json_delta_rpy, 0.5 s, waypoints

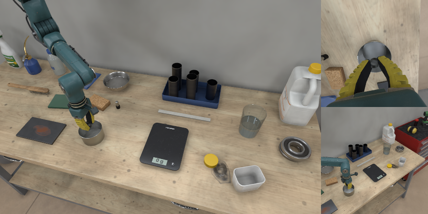R 136 -155 87, 0 0 -100, 0 -100 0, 18. Base. Camera 645 -653 824, -23 66 -72, 96 28 -5

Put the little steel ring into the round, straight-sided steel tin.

{"arm": {"position": {"x": 0.0, "y": 0.0, "z": -40.0}, "grip": 0.14}}
